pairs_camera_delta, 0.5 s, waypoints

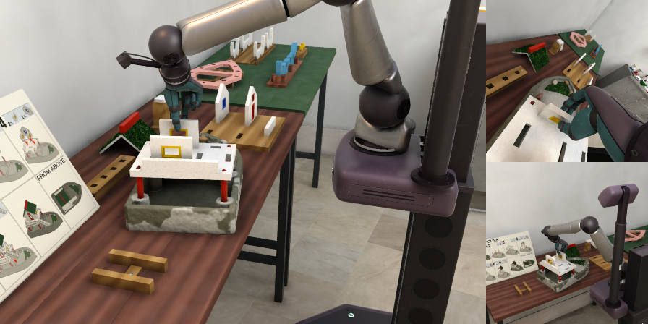R -149 -91 1212, 1 90 43, 10 -42 90, 16, tips 15 30 125, 24 61 126, 6 62 125, -10 43 56, -22 42 51. Camera 635, 1 -90 -43

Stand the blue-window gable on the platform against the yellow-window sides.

position x=+0 y=+0 z=+0 rotation rx=+0.0 ry=-0.1 rz=+0.0 grip=+12 thumb thumb_x=+0 thumb_y=-5 thumb_z=+0 index index_x=+0 index_y=+8 index_z=+0 middle middle_x=+0 middle_y=+7 middle_z=+0 ring ring_x=+0 ring_y=-1 ring_z=+8 little little_x=+0 little_y=-2 little_z=+7
